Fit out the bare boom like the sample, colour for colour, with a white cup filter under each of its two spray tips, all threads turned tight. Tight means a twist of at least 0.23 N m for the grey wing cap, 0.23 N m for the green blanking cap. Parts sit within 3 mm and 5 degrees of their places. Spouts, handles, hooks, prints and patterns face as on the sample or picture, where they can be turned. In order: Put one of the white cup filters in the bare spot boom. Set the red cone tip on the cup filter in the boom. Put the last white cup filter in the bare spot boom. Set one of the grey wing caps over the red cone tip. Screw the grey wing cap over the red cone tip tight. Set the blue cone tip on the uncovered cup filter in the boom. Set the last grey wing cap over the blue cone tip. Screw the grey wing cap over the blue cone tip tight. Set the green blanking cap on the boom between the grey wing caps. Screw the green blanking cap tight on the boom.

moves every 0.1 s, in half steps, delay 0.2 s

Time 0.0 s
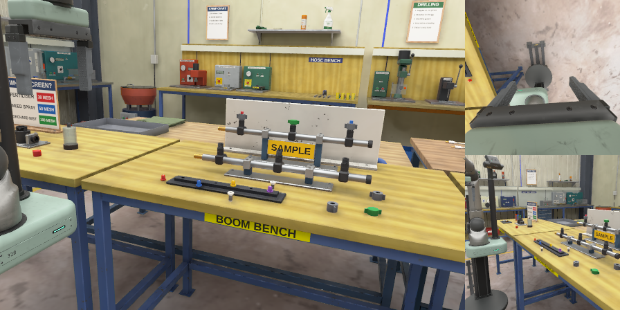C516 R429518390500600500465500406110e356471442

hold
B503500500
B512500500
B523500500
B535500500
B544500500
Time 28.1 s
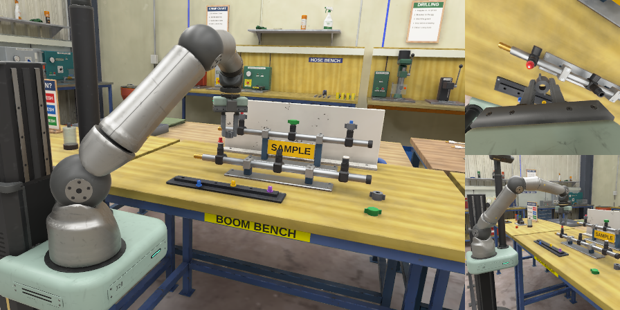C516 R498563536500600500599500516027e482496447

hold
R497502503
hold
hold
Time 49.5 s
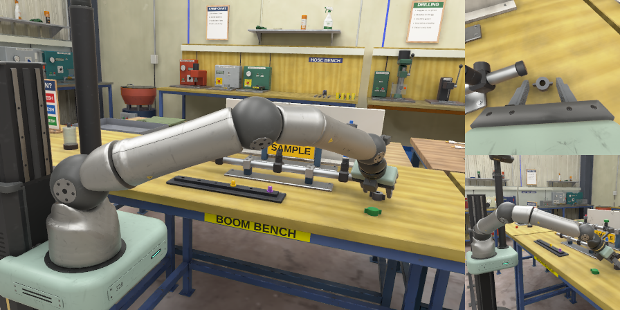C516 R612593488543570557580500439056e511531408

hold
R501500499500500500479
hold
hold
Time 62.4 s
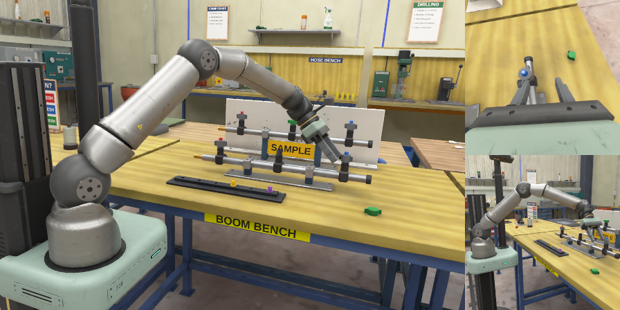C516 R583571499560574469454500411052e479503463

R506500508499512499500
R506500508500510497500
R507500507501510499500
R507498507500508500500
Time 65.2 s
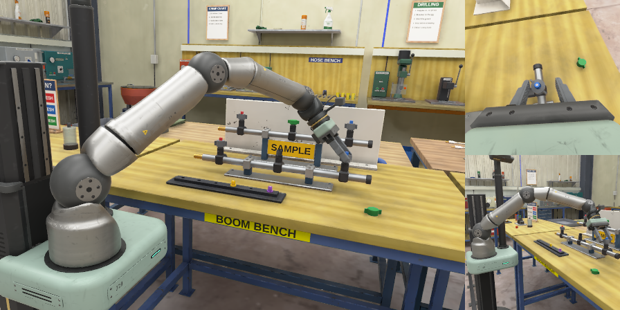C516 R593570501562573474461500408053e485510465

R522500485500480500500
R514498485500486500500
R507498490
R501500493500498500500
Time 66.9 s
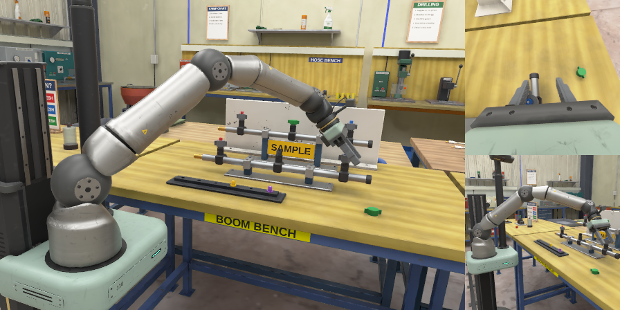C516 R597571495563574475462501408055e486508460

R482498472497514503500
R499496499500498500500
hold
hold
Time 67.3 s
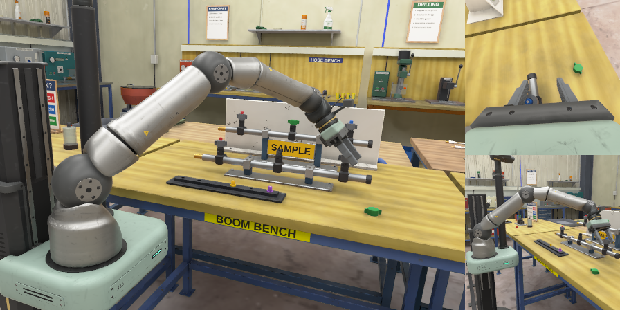C516 R596571495562573471454503411056e487509461

hold
hold
hold
R500494497497502500500
R501488501496502502500
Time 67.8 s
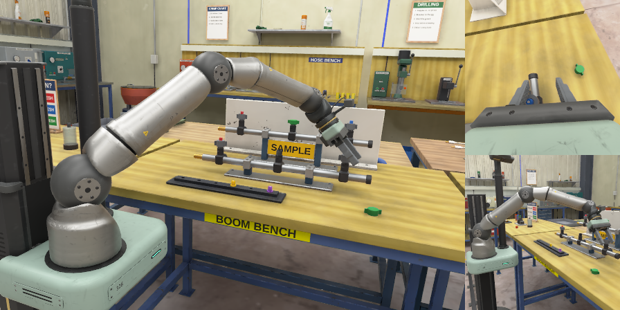C516 R597571495562573472457502410054e487509461

R501472501499500501500
R500460500503496503500
R498464487502492510500
R499478475498486517500
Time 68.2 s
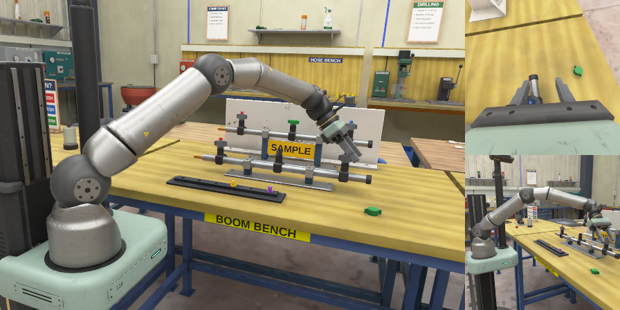C516 R597568495562573471457500410053e488510461

R502496469497482521500
R500510467498480523487
R500520465499478524500
R500524459498478526500
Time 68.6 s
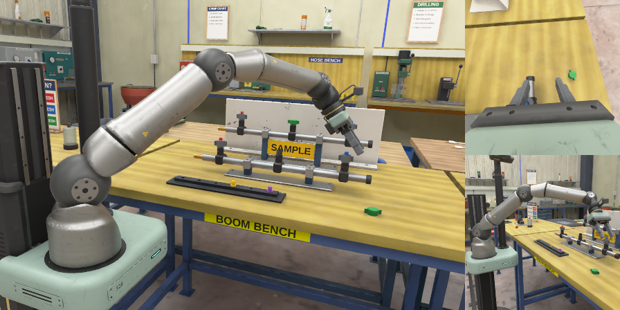C516 R597563490555580476466495406053e489508455

R501530452498476526500
R501532449501476525500
R501532446502476524500
R501532449504474523500
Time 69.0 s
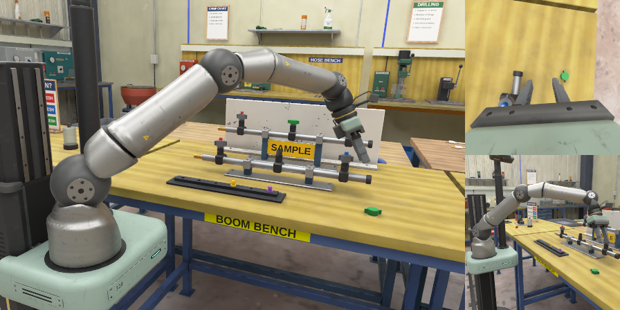C516 R597568481543589484485489402040e494508446

R500530456504474523500
R500526462505476521500
R499524469505476521500
R499524472505474518500
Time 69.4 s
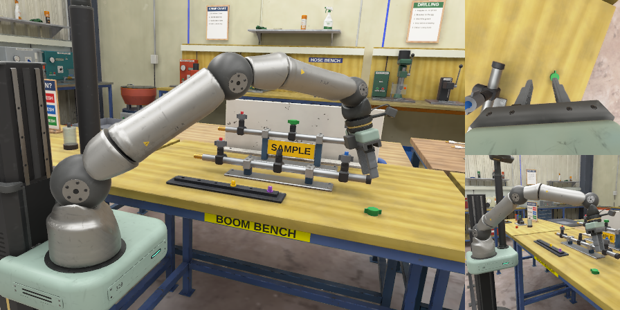C516 R597575470529596493506490401040e499511436

R499534469505480515500
R500542465503486511500
R501540476503488508500
R500530489503490508500
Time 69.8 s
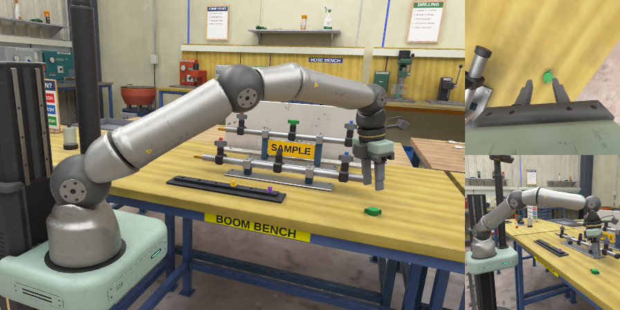C516 R597581463516599500525496403040e504517430

R500516497502494504500
hold
hold
R500500500
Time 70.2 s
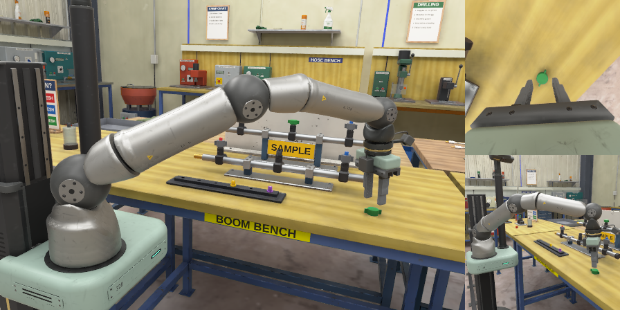C516 R598588460510599503532500405040e507521427

R500502500
R500512500
R500524500
R500530500
R500530500
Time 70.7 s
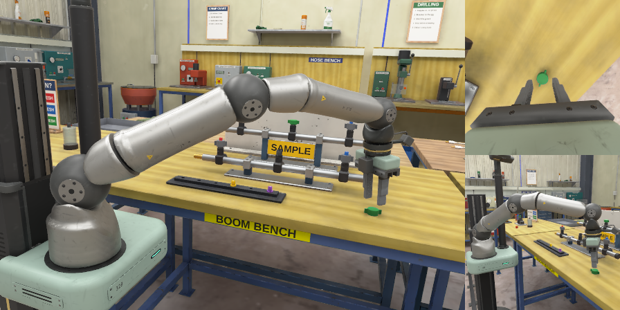C516 R597589460510599503532500405040e507521427

R501526499
R500518500
R500510500
hold
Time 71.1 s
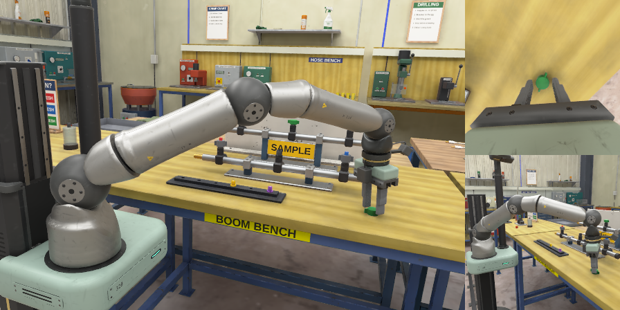C516 R598595460510599503532500405040e508523426

hold
R500498500500500500479
hold
hold
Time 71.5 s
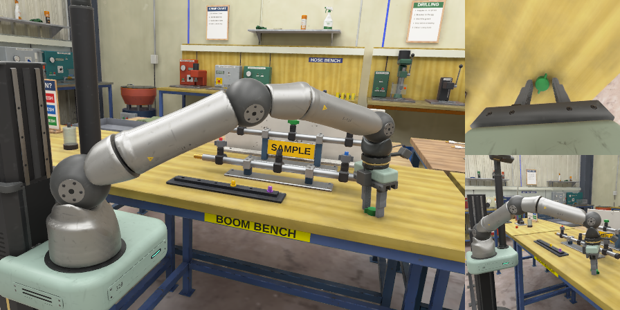C516 R597597460510599503532500405040e508523426

hold
R500496500
R499480501500506500500
R496460504501510501500
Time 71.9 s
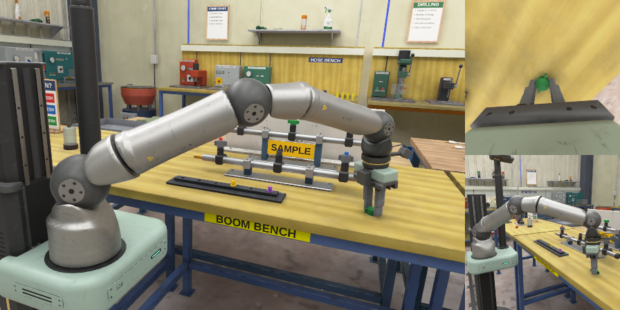C516 R597596460510599503532500405027e508523426

R482458519501512501500
R471468534499514501500
R467476538499522501500
R469482537500530503500
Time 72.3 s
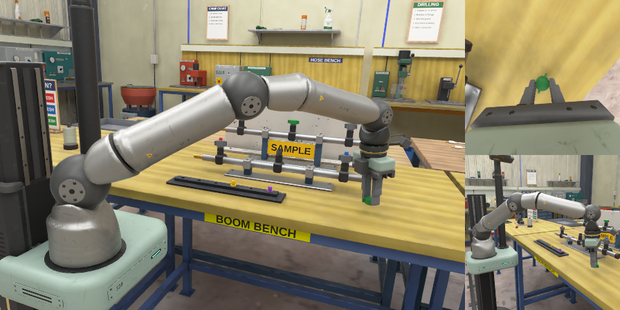C516 R595589463510599503525500403027e506520427

R465482541500534503500
R459480550500536503500
R451476556501536501500e474470522
R448476558500536500500e473470524
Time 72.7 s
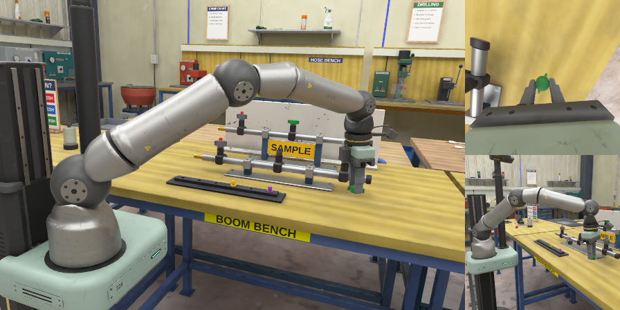C516 R587584472509600500501500400027e502514433

R448476561499536501500e471474531
R448476561499536501500
R448476558500536500500
R447476560500536500500
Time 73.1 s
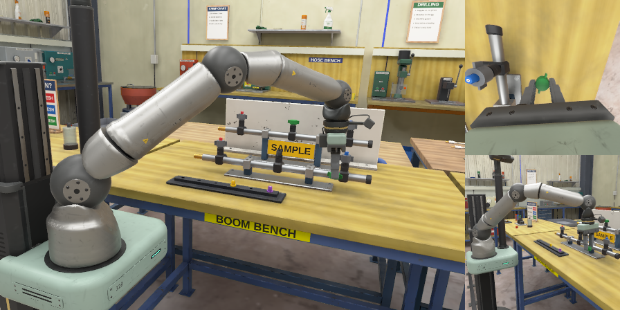C516 R575579485508600498473500404027e495507439

R448476561500536500500
R447478563500536500500
R448476561500536500500
R448476561500534500500
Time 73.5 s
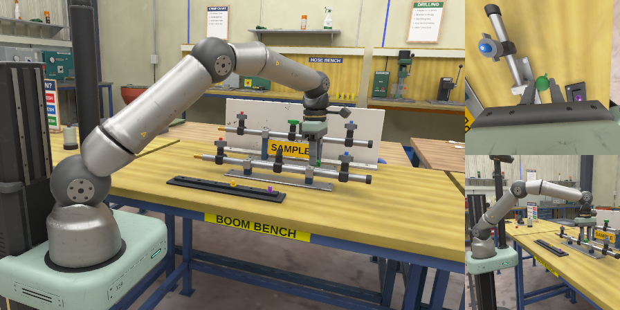C516 R564574498507600495448500415027e489502446

R451478556499534501500
R458480548499534499500
R469486539499534499500
R473490532499532499500
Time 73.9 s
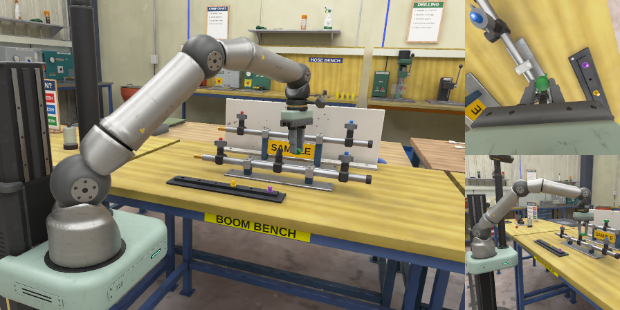C516 R552568511506600493427499432027e483501454

R471492534499526499500
R467492535500518500500
R474500531500512500500
R482506522500510500500
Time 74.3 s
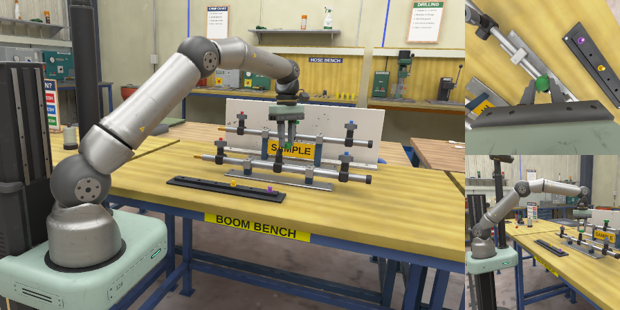C516 R545566519505599491413500450027e479501460

R489506512
R497502503
hold
hold
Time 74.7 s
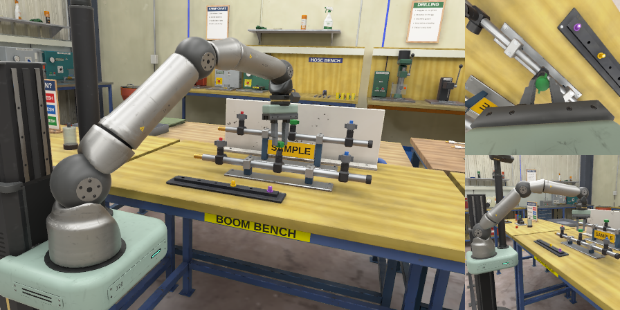C516 R542567523504599491411500455027e478502463

R501512499
R501522499
R501522499500498500500
R500516500499502499500
R500510500499516499500
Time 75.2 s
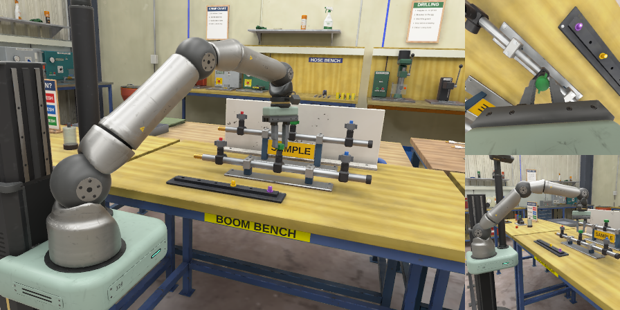C516 R542569523504599491411500455027e478502463

R501506501500530500500
R503502500501536499500
R503502500501534499518
R503502500500522500500
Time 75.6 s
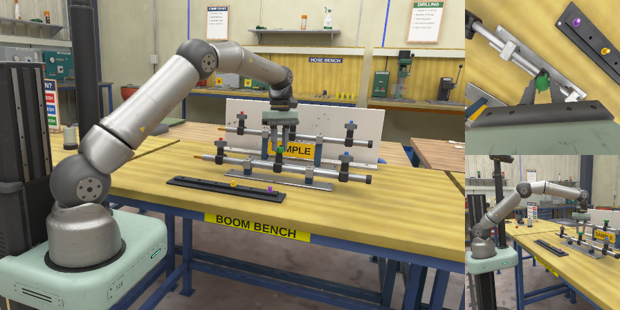C516 R542571523503599490406499465027e478503464

hold
hold
hold
hold
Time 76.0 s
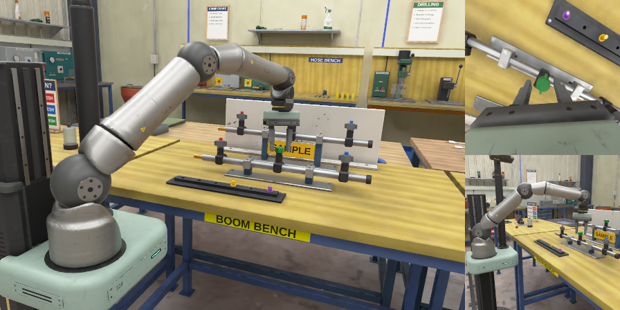C516 R542572523502599489402500482045e478504465

R497498489
R494498478
R490498466
R485500464
R468498473
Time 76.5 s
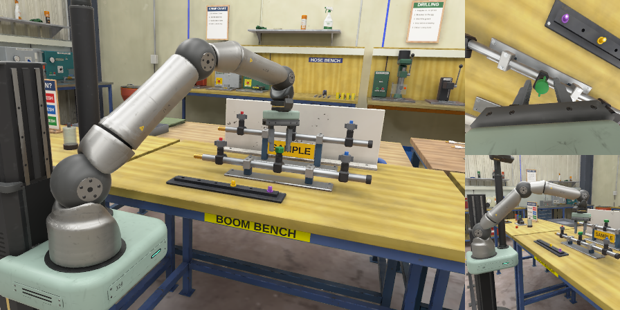C516 R542571520502599489402500481045e477501463

R453500486
R454500506
R463500525500500500500
R475500548
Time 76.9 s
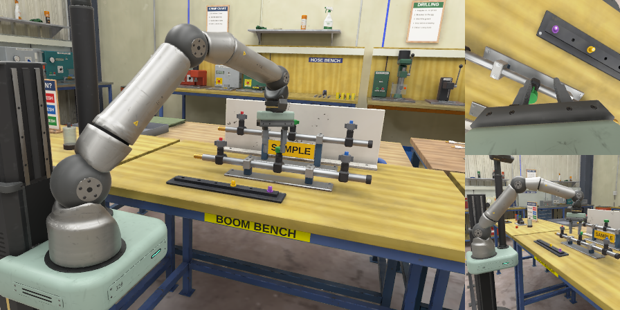C516 R535571515502599490402500481046e472494458

R489500558
R508502554
R527502539
R543500518
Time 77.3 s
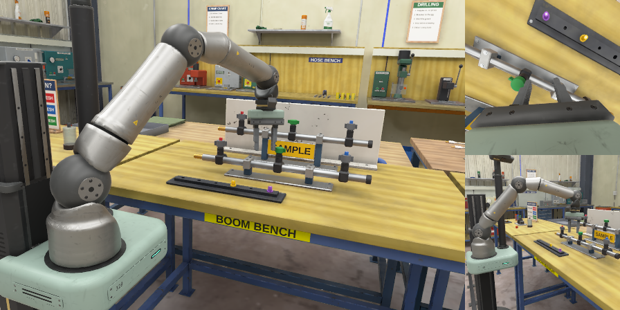C516 R529571523502599490402500482045e470496462

R550500502
R543500477
R528502458
R514500447
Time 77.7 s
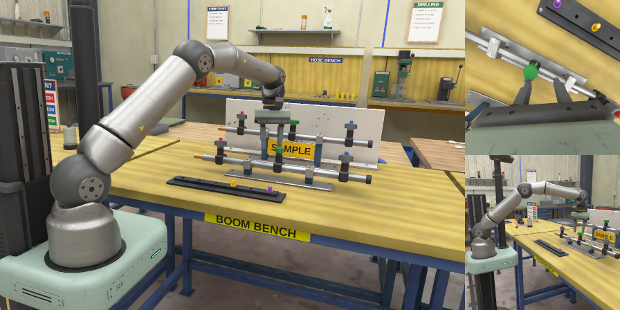C516 R537571528502599489402500482045e476504467

R502500445
R480500454e482462461
R461500472
R453500495
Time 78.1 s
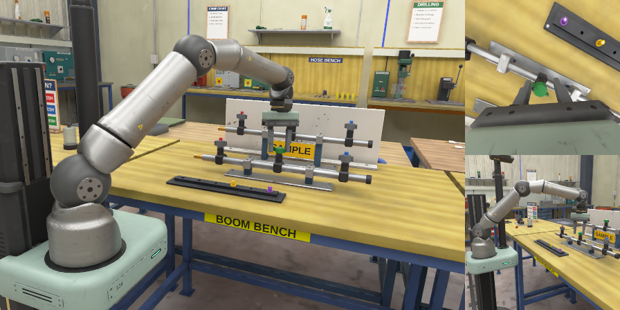C516 R541572518502599490402500481045e476499461

R455500513
R464500535
R478500553
R495500555
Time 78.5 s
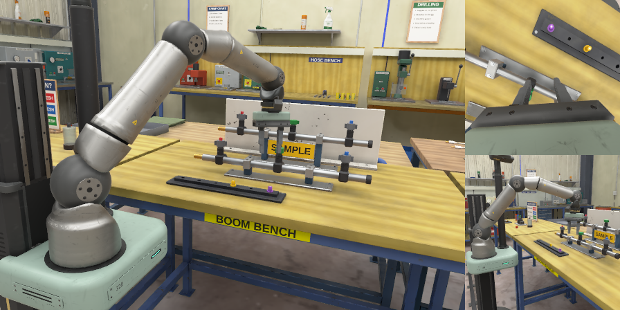C516 R532572516502599490402500482045e471493457

R510500548
R534502531
R547502517
R547502497
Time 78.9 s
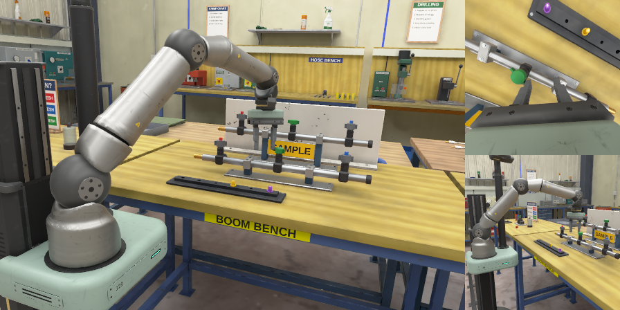C516 R530572526502599489402500482045e472498464

R537502477
R525500455
R513500439
R495498444
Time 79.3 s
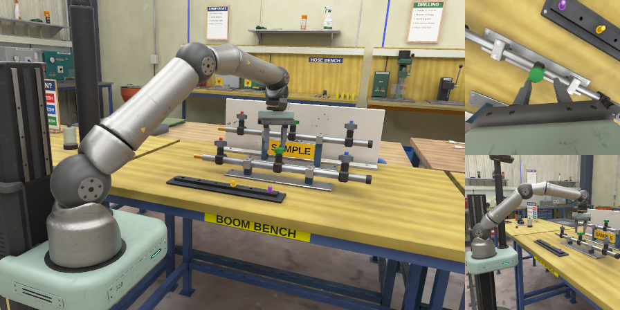C516 R539572527502599490402500481045e477504466

R477500460
R460500482
R450500495
R457500517
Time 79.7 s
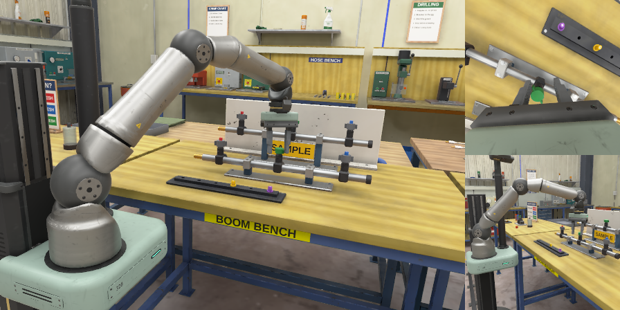C516 R539572515502599490402500481045e475497459

R470500535
R484500553
R496500557
R517502549
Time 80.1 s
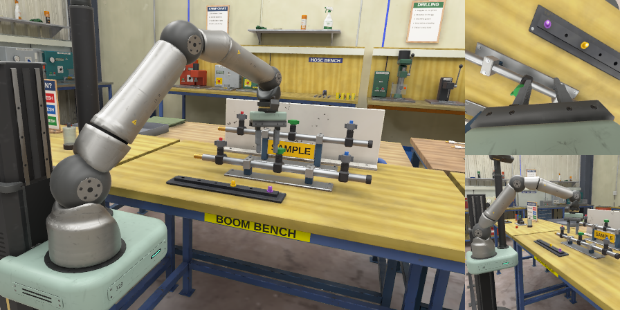C516 R530572518502599490402500482045e470494459

R538502530
R546502510
R545502493
R536500468
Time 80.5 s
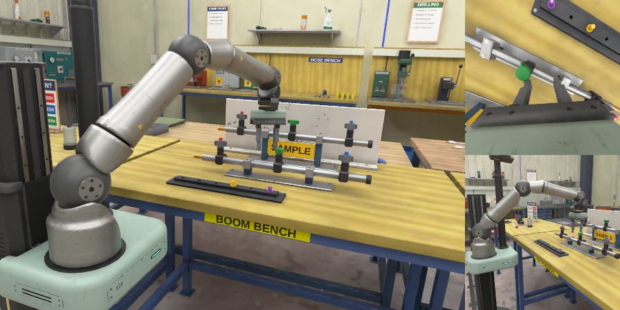C516 R533572528502599489402500482045e474501466

R524500448
R508500445
R493500452
R471500467
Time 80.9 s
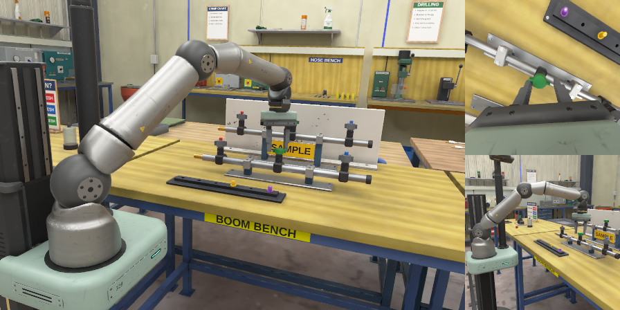C516 R541572522502599490402500481045e477502464

R455500480
R453500500
R460498517
R477500522
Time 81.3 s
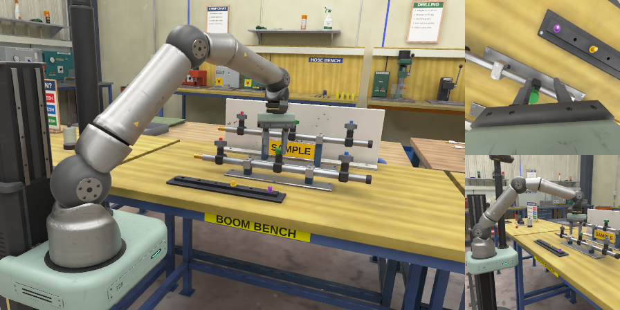C516 R536572514502599490402500481046e472494458

R494500519
R500500511
hold
hold
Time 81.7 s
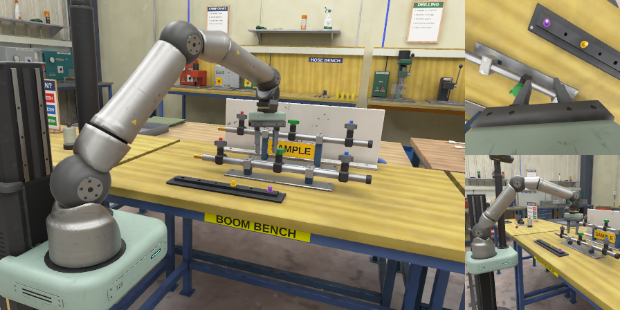C516 R530572518502599489402500482045e470494459

R502500504
R502500507500506500500
R502500513500510500500
R502500515501512499500
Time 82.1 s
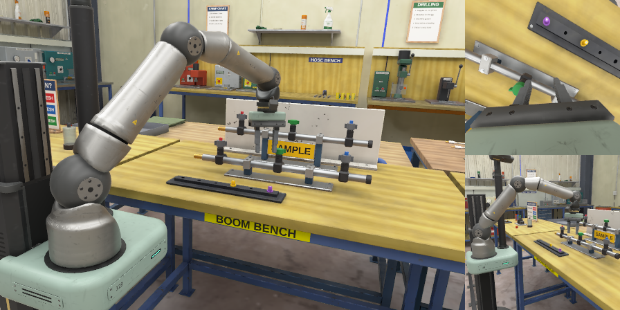C516 R530572518502599489402500483045e470494459

R503500517501512499500
R505500518501512499500e512510505
R508500518503512500500e510510504
R508500518503510500500e506510508
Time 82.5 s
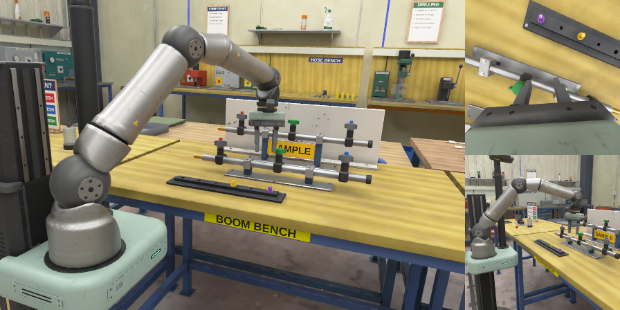C516 R530572520500599488400500493044e470495461

R509500519503510497500
R511500521503510497500
R512500522503510497500
R514500524503510497500
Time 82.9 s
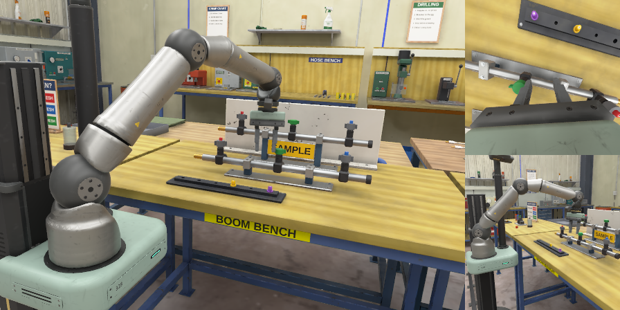C516 R530572522499599488400499503043e472497463

R514500524504508496500
R503502503500500500500
hold
hold
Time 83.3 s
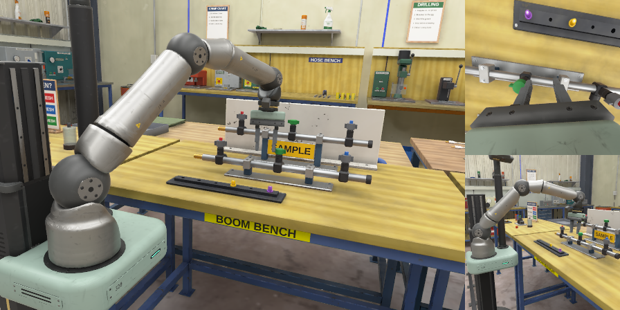C516 R530572524497599487401499512044e473499465

hold
hold
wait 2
R501502501
R498496496501498496500
